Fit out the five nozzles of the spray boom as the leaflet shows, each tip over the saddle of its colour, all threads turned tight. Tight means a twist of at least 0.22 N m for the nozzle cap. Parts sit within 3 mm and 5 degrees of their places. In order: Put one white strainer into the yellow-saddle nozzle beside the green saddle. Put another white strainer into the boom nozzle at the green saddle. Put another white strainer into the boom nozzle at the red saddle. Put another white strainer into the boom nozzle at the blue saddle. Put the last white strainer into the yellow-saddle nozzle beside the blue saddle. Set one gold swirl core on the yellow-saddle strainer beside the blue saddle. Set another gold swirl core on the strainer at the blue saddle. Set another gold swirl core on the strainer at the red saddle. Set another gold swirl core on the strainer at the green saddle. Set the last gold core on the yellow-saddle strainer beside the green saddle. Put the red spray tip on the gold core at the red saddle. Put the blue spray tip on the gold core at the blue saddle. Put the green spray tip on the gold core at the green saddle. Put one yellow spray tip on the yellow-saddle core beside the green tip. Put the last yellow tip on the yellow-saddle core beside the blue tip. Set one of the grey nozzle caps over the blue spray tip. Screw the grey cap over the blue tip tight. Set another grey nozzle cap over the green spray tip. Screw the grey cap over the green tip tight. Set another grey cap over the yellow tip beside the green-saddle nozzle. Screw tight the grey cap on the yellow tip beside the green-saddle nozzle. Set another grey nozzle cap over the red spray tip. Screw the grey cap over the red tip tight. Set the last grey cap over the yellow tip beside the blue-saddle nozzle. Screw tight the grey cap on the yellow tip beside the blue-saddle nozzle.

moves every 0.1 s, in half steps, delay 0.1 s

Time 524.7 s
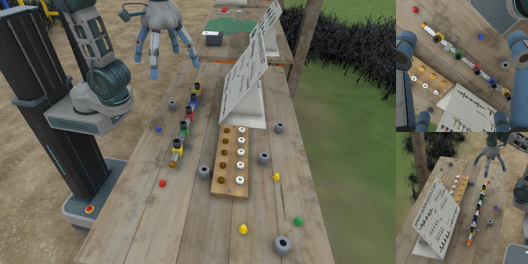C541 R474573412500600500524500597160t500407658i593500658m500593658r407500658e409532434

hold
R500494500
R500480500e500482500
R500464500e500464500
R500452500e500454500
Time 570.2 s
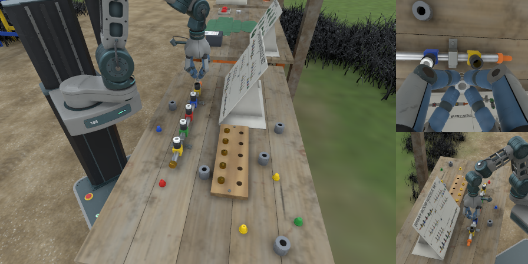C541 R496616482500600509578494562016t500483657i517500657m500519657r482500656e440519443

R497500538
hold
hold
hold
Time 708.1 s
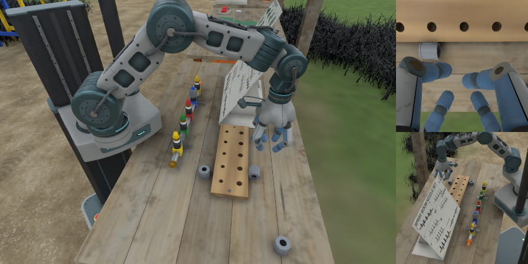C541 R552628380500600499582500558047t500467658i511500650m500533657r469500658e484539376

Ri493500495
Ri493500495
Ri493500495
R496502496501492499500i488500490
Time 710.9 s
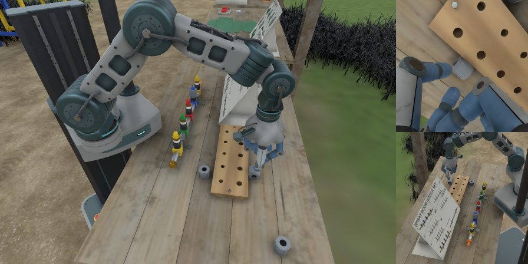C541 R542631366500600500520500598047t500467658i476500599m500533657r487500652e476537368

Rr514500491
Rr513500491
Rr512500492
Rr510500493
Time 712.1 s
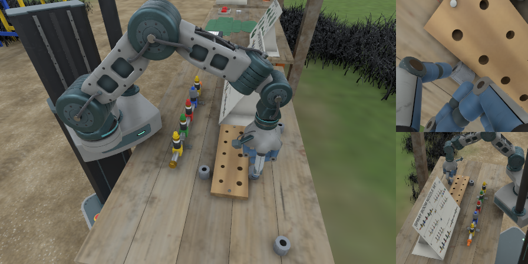C541 R541640365500600500521500598047t500467658i476500599m500533657r511500636e479540367

R500540500
R500524500
R500510500
Rr504500497
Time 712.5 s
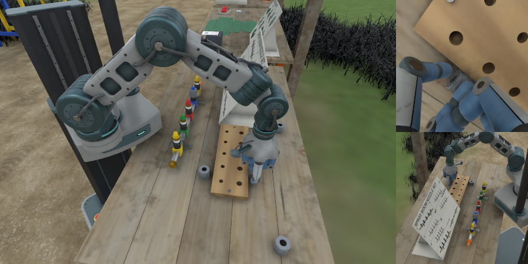C541 R541646365500600500521500598047t500467658i477500598m500533657r512500635e481543367

Rr504500497
hold
Rt500505501m500497501r503500499
Rr504500497
Rt500505501r504500497
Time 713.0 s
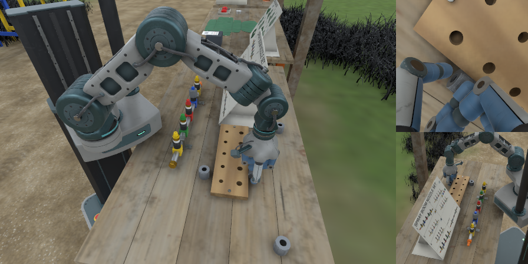C541 R542646365500600500521500598041t500470658i477500598m500531658r512500635e481543367

Rt500507499m500497501
Rt500506499m500497501r504500496
Rm500497501
Rm500497501
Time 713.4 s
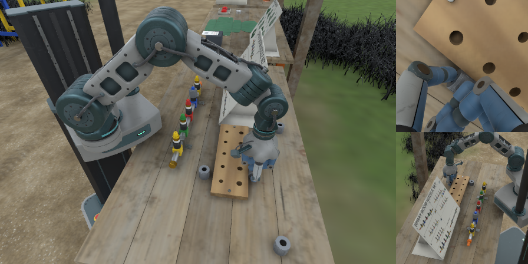C541 R542646365500600500521500598031t500477658i477500598m500528659r513500634e481543367

Rm500496500r502500498
Rm500495499r502500499
Rm500494499
Rm500494499r502500499
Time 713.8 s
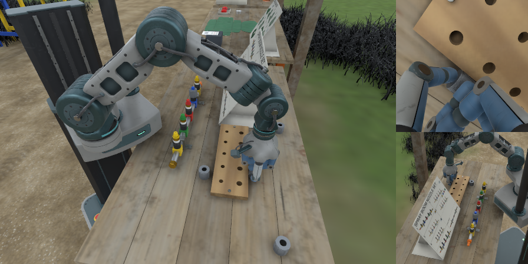C541 R542646365500600500521500598026t500478658i477500598m500523659r512500635e481543367

Rm500495499
hold
Rm500498499
Rm500498499r503500497
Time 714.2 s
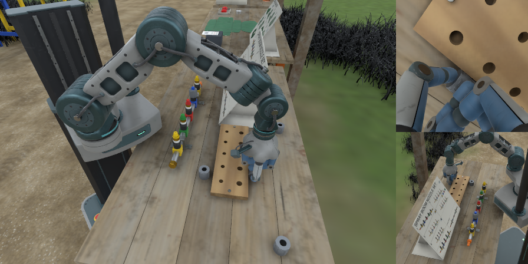C541 R542646365500600500521500598022t500478658i477500598m500519658r512500635e481543367

R500496500t500501500m500497498r505500496
R500490500r505500495
R500478500t500502499r503500497
R500468500499498501500r502500498
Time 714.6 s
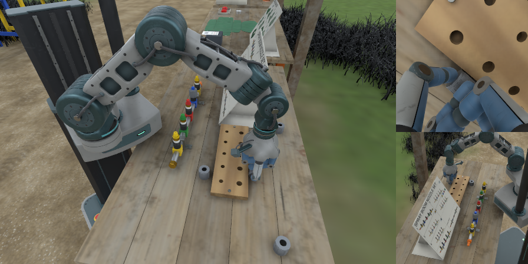C541 R542644365500600500521500598020t500478658i477500598m500517657r513500634e480542367

R500464500r501500499
R500462500m500501501r502500499
R499470499r504500498
R499484499r503500499
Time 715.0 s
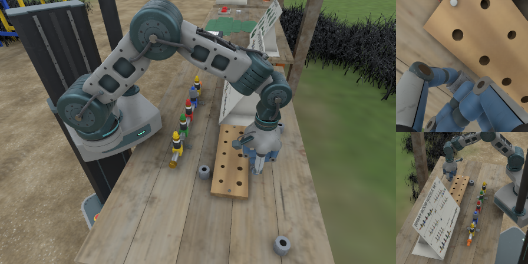C541 R542637365500600500520500598020t500478657i477500598m500518657r512500635e478539368

R500496500500500500500t500499500m500500501
Rr504500497
hold
R501500499500502500500m500499499r502500497
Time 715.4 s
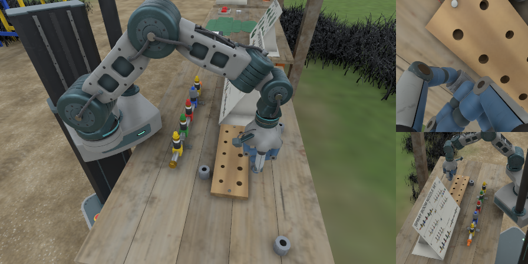C541 R542636365500600500520500598022t500477657i477500598m500519659r512500635e478538368

R510504488500516500500i499500500r504500496
R519508477500528500500r503500497
R523510472500534500500r502500498
R525508474499536499500r502500499
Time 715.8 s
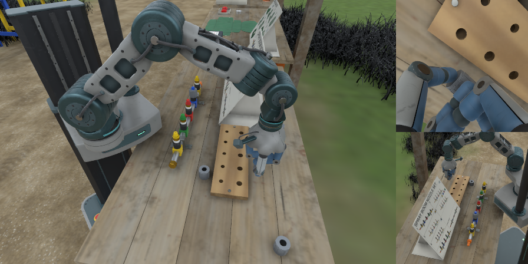C541 R545638362499600500536500593022t500477657i477500598m500518658r513500634e481541366

R523508472499538499500e517522489
R526508472500536500500
R525510471501536499500t500501500r503500498
R523512475500534500500r504500496
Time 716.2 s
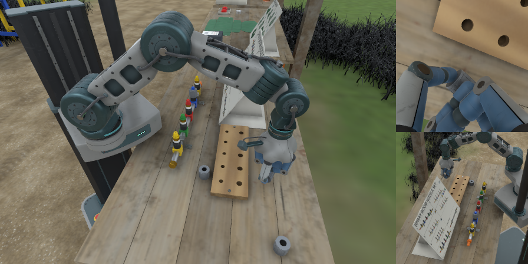C541 R550639356500600500559500581022t500477657i477500598m500518658r512500635e485545364

R515522483499522499500t500502501
R506532495
R499530499r503500498
R499522499500500500500t500501499r502500499
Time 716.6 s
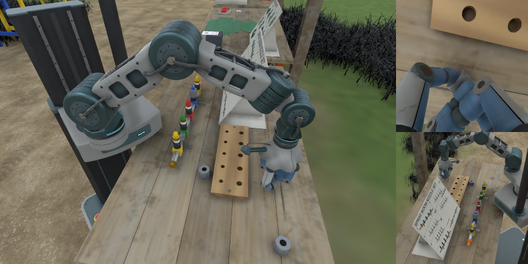C541 R552644354500600500567500575021t500479658i477500598m500518658r513500634e487548363

R500512500t500500498
Rt500497499r502500499
Rt500497498r502500498
Rt500498500m500499499r504500497
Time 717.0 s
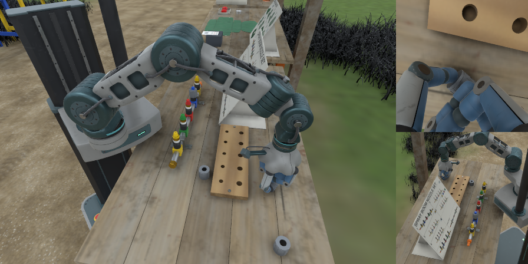C541 R552646354500600500567500575023t500477657i477500598m500518658r512500635e488549363

Rt500501500m500498499
Rt500493501m500503500
Rt500494500r504500496
Rt500494500m500503500
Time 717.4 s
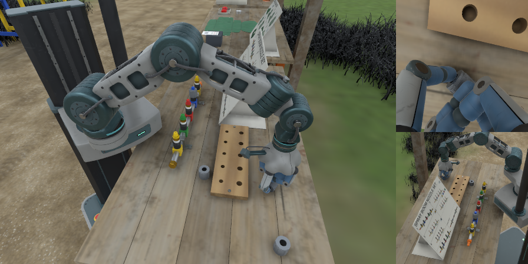C541 R552646354500600500567500575027t500473657i477500598m500519657r513500634e488549363

Rt500494501m500503500r503500498
Rm500503499r501500499
Rt500496500
Rm500503500
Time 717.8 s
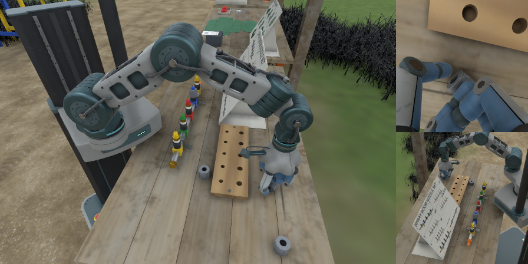C541 R552646354500600500567500575038t500466658i477500598m500523657r512500635e488549363

Rm500503500r502500499
Rm500503500
Rm500503500
Rm500504500
Rm500504500
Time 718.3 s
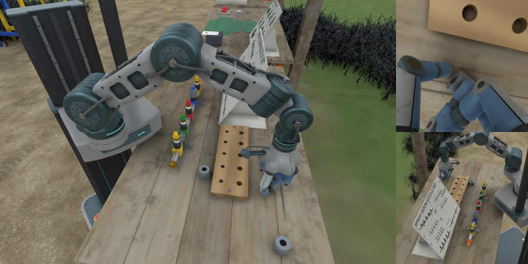C541 R552646354500600500567500575043t500465657i477500598m500527657r512500635e488549363

Rm500504500
R500496500m500505500
R500478500m500505501
R500456500501500499500
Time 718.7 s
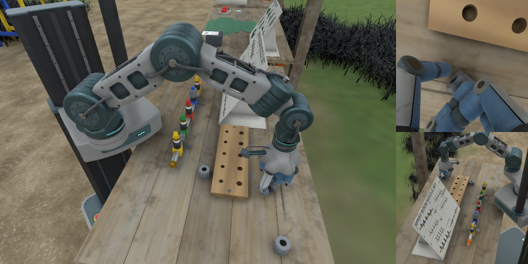C541 R552645354500600500567500575048t500465657i477500598m500532657r512500635e488548363

R497446500
R499444499m500501500
R500442500
R500444500
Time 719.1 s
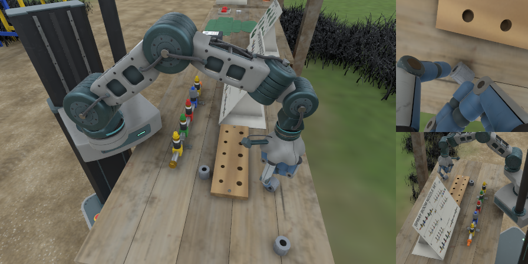C541 R552633354501600500567499575050t500465657i477500598m500534658r512500635e485543364

R500464500
R500486500
hold
R500500500
